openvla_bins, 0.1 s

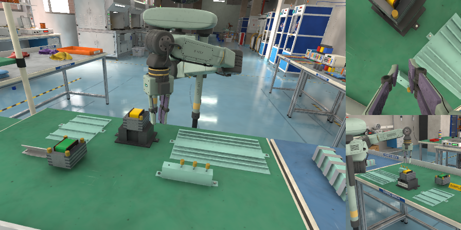R -51 11 698, -5 91 41, 87 -17 47, 22. Base. Camera 466, 6 -91 -42

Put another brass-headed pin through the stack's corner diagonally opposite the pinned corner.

139 137 116 129 116 123 46 128 128 128
